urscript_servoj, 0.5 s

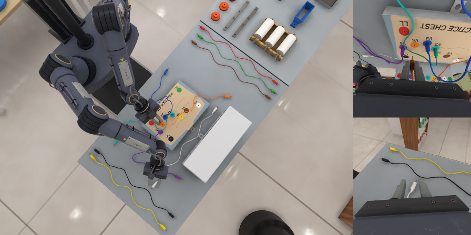R joints 2 70 3 54 -85 60 -72, 717 -347 924, 35 -68 -65, -89 -45 0, 33. L joints -52 57 -17 93 -66 27 96, 545 -92 978, 63 -1 -77, 2 100 0, 11. Torso joints 577. Base. Camera 717 -156 2131, -10 12 -99, 78 62 -1
servoj([0.0424, 1.2148, 0.0440, 0.9452, -1.4825, 1.0491, -1.2585]) # right
rq_move(179) # right
servoj([-0.9023, 0.9995, -0.3054, 1.6253, -1.1560, 0.4652, 1.6702]) # left
rq_move(230) # left
set_torso([0.577])
set_base([0.000, 0.000, 0.0000])

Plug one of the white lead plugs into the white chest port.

servoj([0.0486, 1.2274, 0.0372, 0.9292, -1.4899, 1.0336, -1.2633]) # right
servoj([-0.9504, 1.0939, -0.3987, 1.6323, -1.2379, 0.3741, 1.8300]) # left
rq_move(255) # left
